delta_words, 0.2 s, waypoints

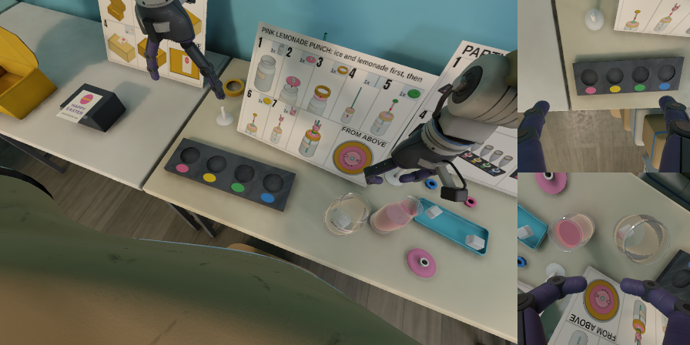R 262 410 196, 1 100 3, -100 1 -6, 34, tips 0 -26 130, 0 25 130. L -145 312 367, 0 100 0, 93 0 -37, 126, tips 0 75 146, 0 -74 147. Base. Camera 581, 0 88 47, 100 0 0

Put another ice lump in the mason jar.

R right 57 away 13 tipaway 1 cw 16 open 1t500500500i500500500 L right 0 B500500500
